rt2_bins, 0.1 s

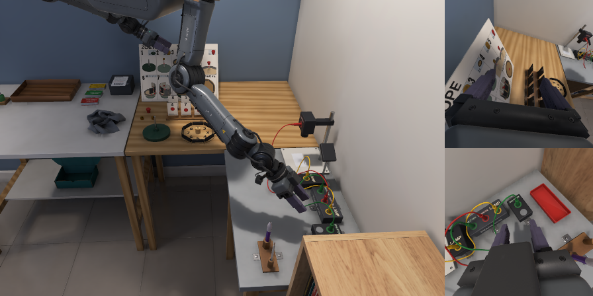R -93 -670 119, 10 -70 -71, -99 -15 0, 45. L 398 218 294, 39 -76 -52, -85 -51 10, 94. Base. Camera -847 -777 897, 69 37 -62, 49 -87 2

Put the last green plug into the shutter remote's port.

0 128 128 128 128 128 128 133 128 128 128 128 128 128 0 128 128 128
